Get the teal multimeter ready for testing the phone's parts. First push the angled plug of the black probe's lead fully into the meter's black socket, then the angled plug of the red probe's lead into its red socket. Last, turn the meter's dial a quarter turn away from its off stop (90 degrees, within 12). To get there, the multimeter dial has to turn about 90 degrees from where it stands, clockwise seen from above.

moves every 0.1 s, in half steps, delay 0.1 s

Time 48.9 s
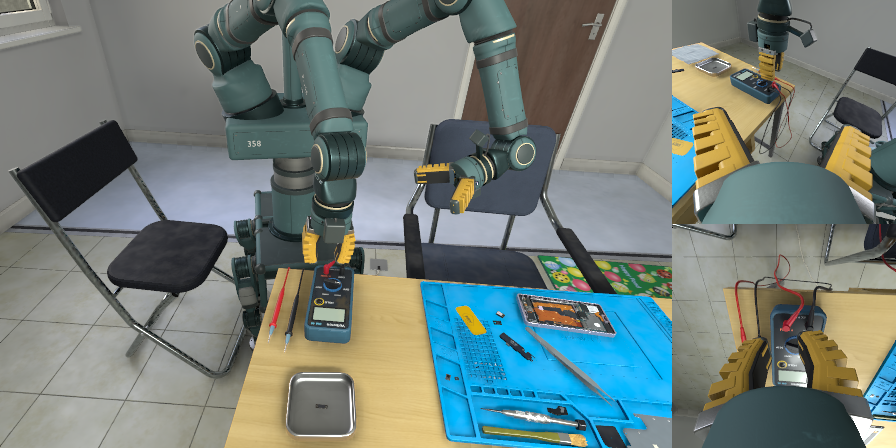C534 R503610385493600502599507514032e481509445 L555592415412531464462500593087e565505460

R504500493499466497500
R504500493499466497500
R504500493501466498500
R504500491501466498500
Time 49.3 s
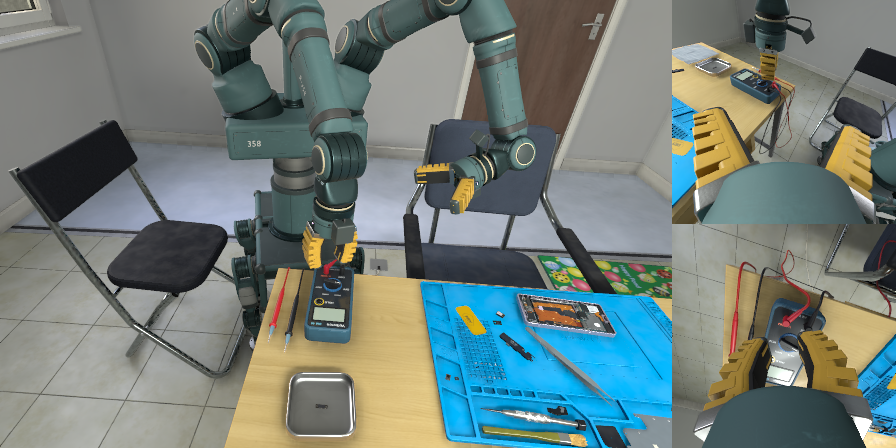C534 R504610383494600501592505539032e479509443 L555592415412531464462500593087e565505460

R503500492500466496500
R504500493500464496500
R504502493501464498500
R504502493501466498500
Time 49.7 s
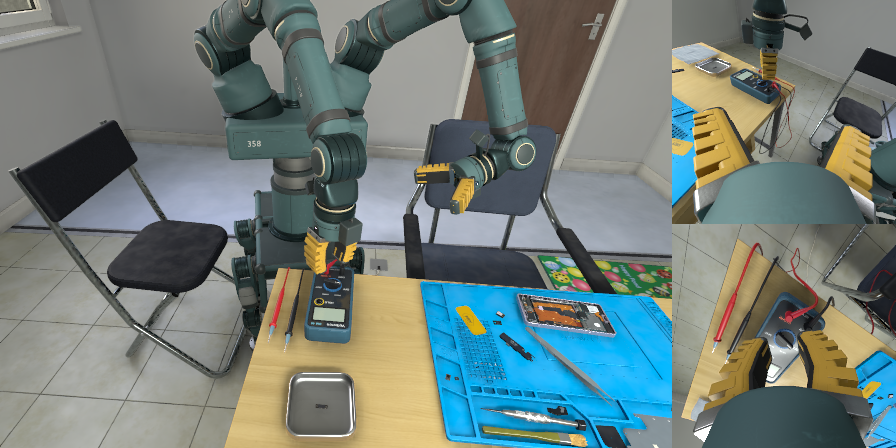C534 R505609381496600500578503562032e476510441 L555592415412531464462500593087e565505460

R504502493501468498500
R503500492499466497500
R503500492499466497500
R504500493501466498500
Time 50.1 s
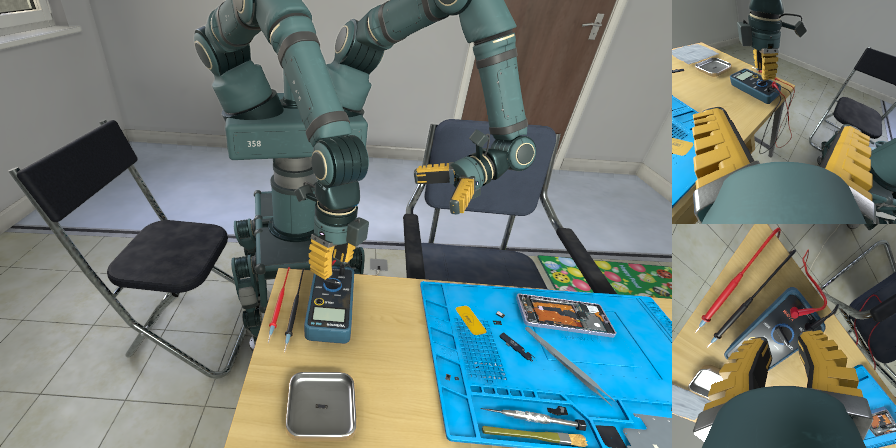C534 R506610380498600500559502581032e473511439 L555592415412531464462500593087e565505460

R504504493501468498500
R503506495499472497500
R500508496499480497500
R501508498501488498500
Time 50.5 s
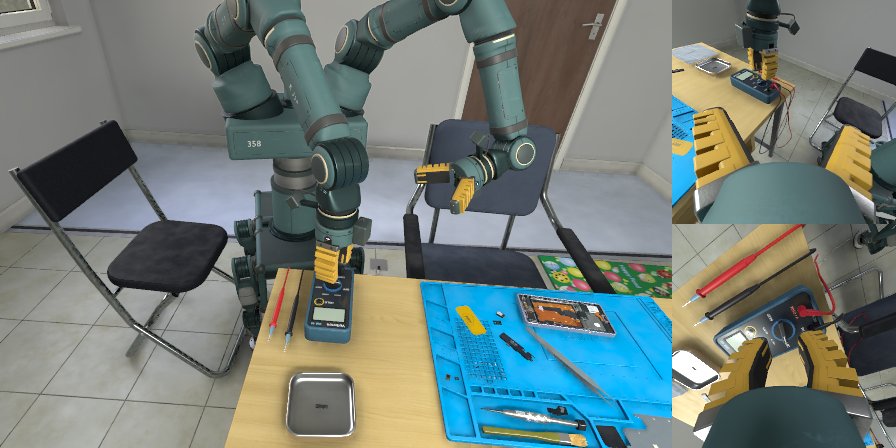C534 R507610378499600500538501592032e471513437 L555592415412531464462500593087e565505460

R501506498
hold
R500502500
hold
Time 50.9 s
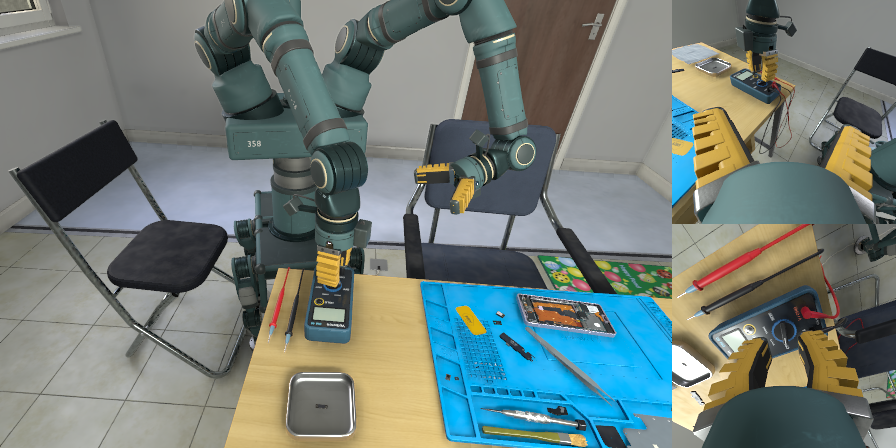C534 R507612378500600500533500594032e471514437 L555592415412531464462500593087e565505460

R500500500
hold
R500500500500500500482
R500504500
R500508500
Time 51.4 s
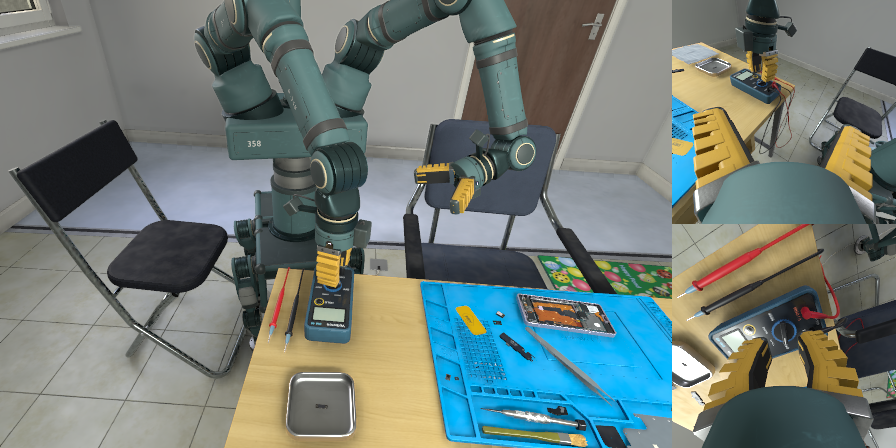C534 R507612378500600500533500594032e471514437 L555592415412531464462500593087e565505460

R500516500
R500520500
R500522500
R500520500
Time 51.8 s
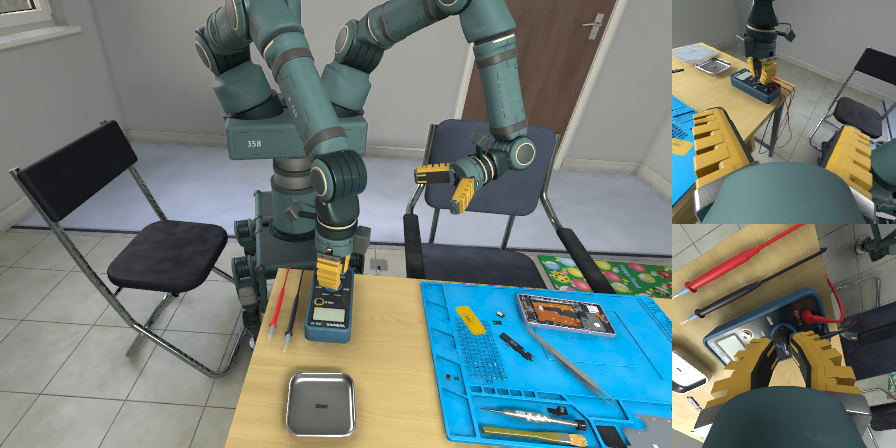C534 R507616378500600500533500594015e471516436 L555592415412531464462500593087e565505460

R500514500
R500508500
R500504500
hold
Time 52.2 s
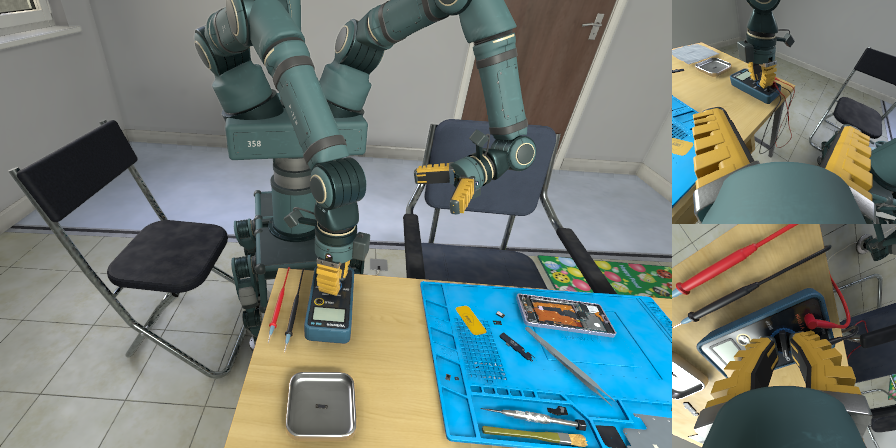C534 R507618378500600500533500594015e471518435 L555592415412531464462500593087e565505460

R500500500500502500484
hold
hold
hold
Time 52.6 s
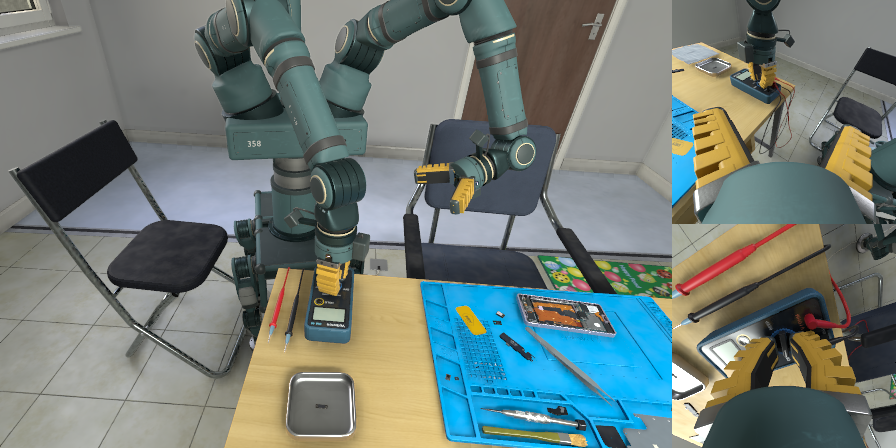C534 R507618378500600500534500594015e471519435 L555592415412531464462500593087e565505460

hold
hold
R500504500500502500500
R500506500500514500500
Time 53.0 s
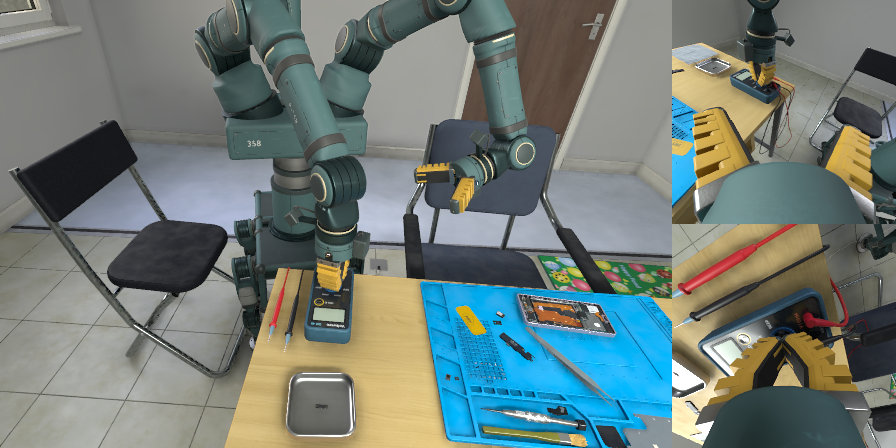C534 R507618378500600500534500594000e471518435 L555592415412531464462500593087e565505460

R500506500500528500500
R500506500500540500500
R500506500500550500500
R500506500500556500500
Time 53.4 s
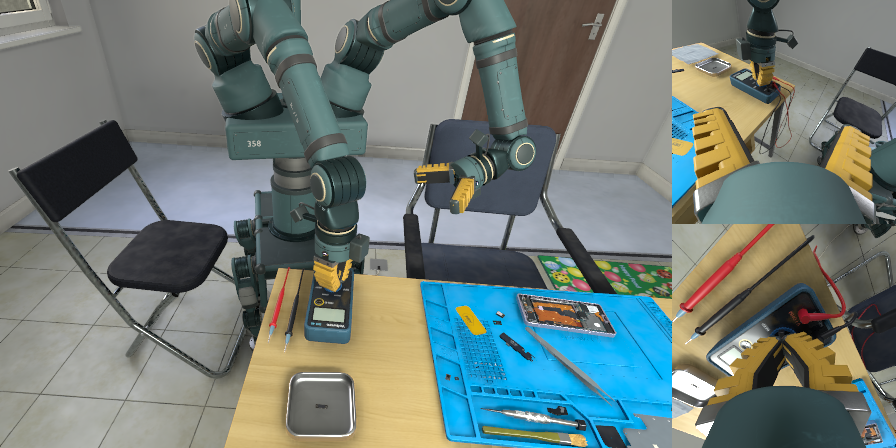C534 R507618378500600500555500584000e473518436 L555592415412531464462500593087e565505460

R500506500502562501500
R500506500502564501500e524506511
R500506500500568500500
R500506500500570500500
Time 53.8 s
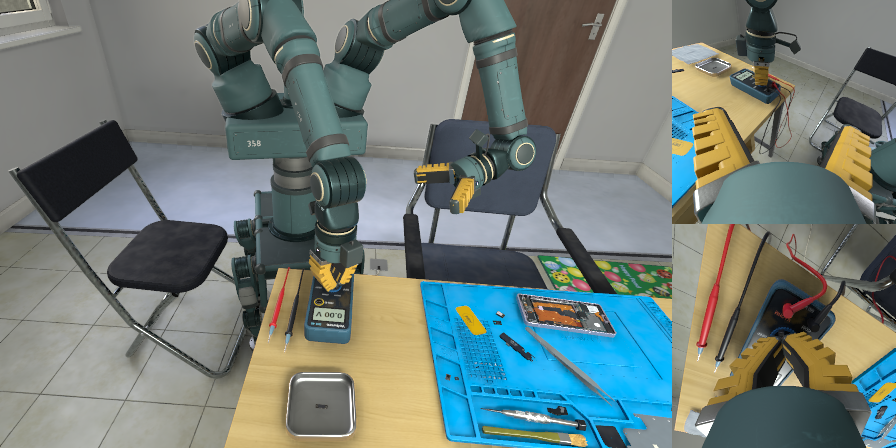C534 R507618378500600500586500550000e476518438 L555592415412531464462500593087e565505460

R497506501500570500500
R497506501500568500500
R499506502500562500500
R499506502500558500500
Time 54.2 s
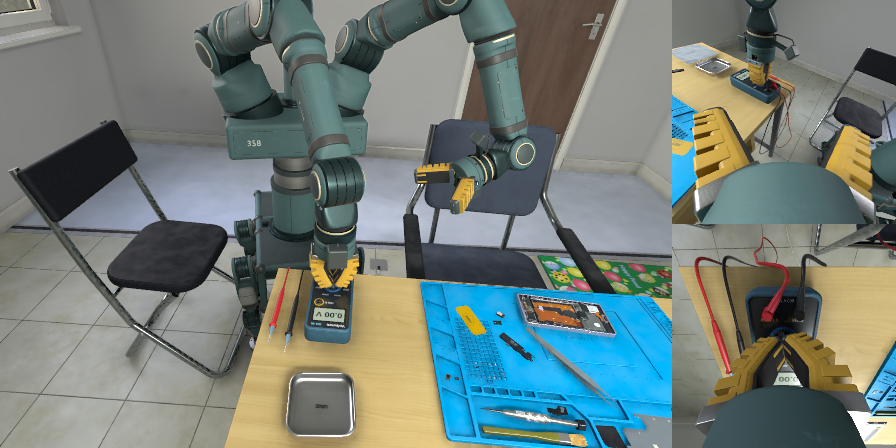C534 R506618378500600500600500502000e480518440 L555592415412531464462500593087e565505460

R499506502500554500500
R499506502500546500500
R500506500500536500500
R500506500500520500500
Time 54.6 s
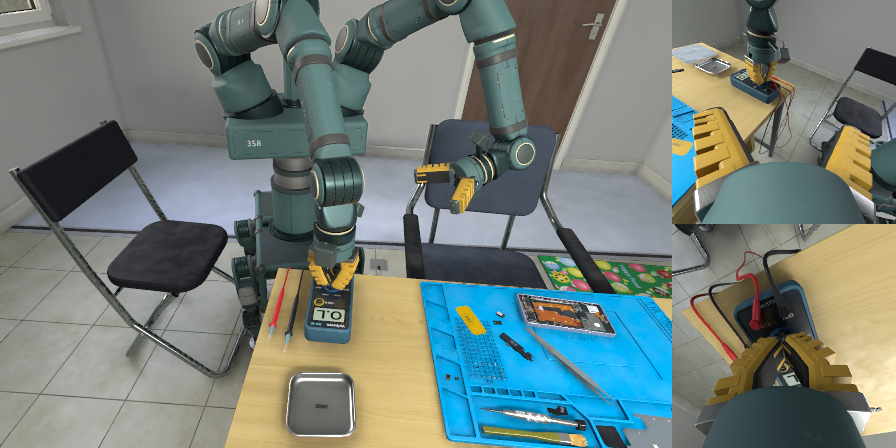C534 R506618378500600499594500466000e483519442 L555592415412531464462500593087e565505460

R500506500500508500510
R500506500500502500508
hold
hold
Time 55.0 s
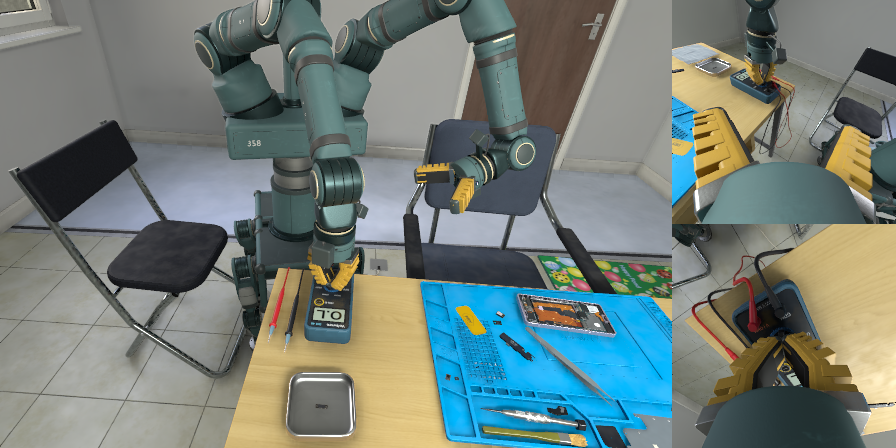C534 R506618378500600500592500460007e483519442 L555592415412531464462500593087e565505460

hold
hold
R500498500
R500494500
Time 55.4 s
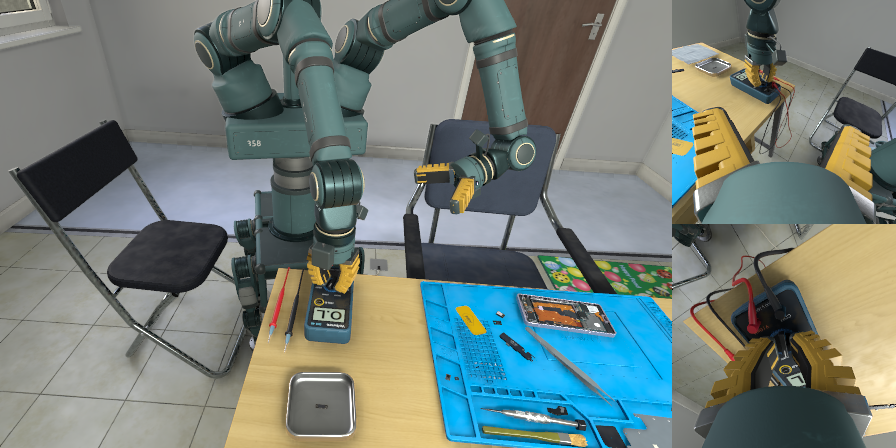C534 R506618378500600500592500460016e484519442 L555592415412531464462500593087e565505460

R500486500
R498474503
R496460509500500500540
R492448516500500500540
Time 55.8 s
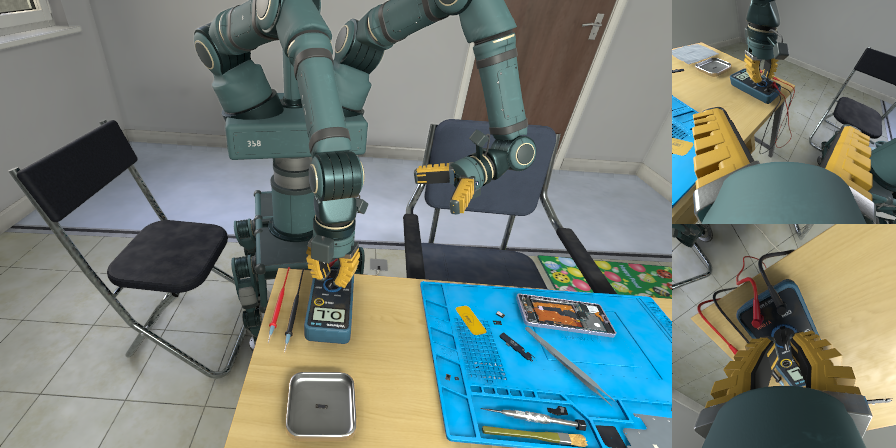C534 R506614378500600499592500460016e483517443 L555592415412531464462500593087e565505460

R488440523502500501540
R485440526502500501540
R486446525500500500540
R490464520500500500540
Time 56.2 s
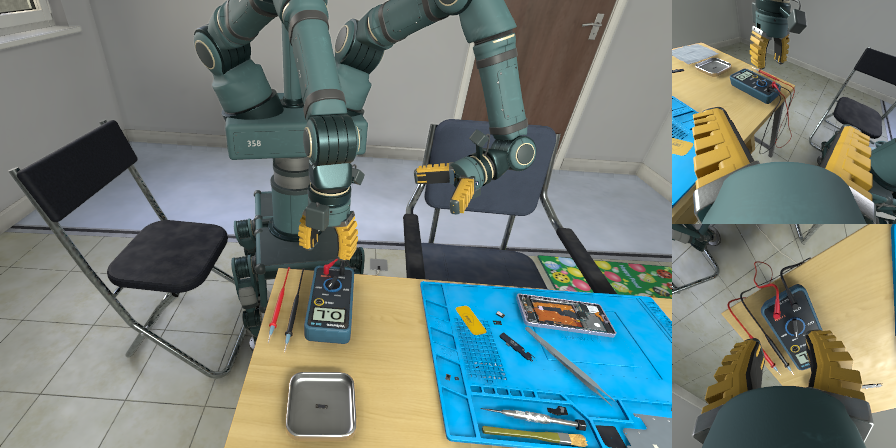C534 R503601383500600500592500460056e481505448 L555592415412531464462500593087e565505460

R494478513
hold
R500496500
hold
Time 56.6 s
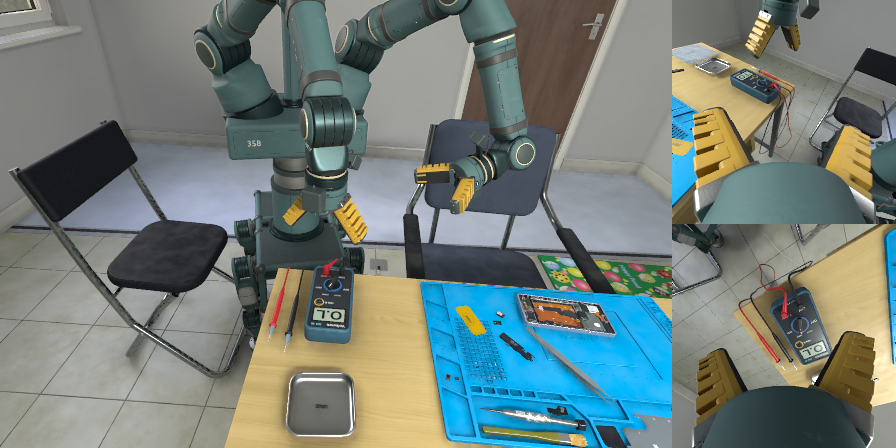C534 R502597386500600500592500460087e480499450 L555592415412531464462500593087e565505460

hold
hold
hold
hold
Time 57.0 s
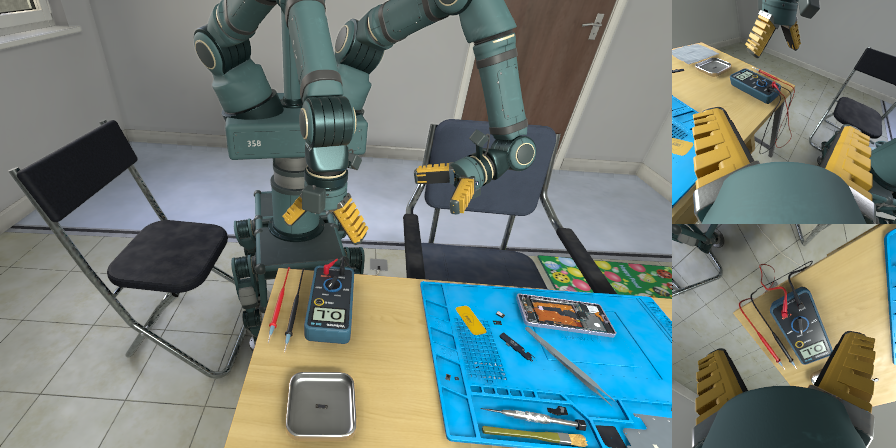C534 R502597385500600500592500460087e480499450 L555592415412531464462500593087e565505460

hold
hold
hold
hold
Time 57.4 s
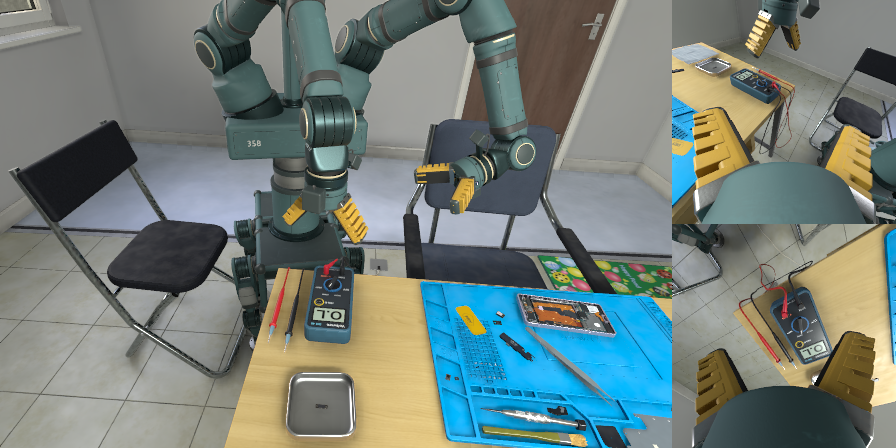C534 R502597385500600500592500460087e480499450 L555592415412531464462500593087e565505460

done
